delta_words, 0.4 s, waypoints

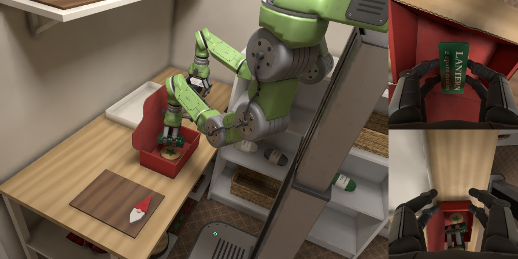R 92 652 1184, 0 100 0, 91 0 -42, 59, tips 18 -38 147, 18 38 146, -18 38 146, -18 -38 146. L 0 764 963, 0 100 0, -16 0 -99, 45, tips 18 30 146, 18 -31 146, -18 -30 146, -18 30 146. Base. Camera 854, 8 59 81, 99 -13 0

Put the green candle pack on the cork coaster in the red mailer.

R right 0 tipaway 0 open 1t500501500i500500500m500500500r500500500 L down 54 tipaway 0 close 15t500494498i500509498m500509498r500491498 B500500500
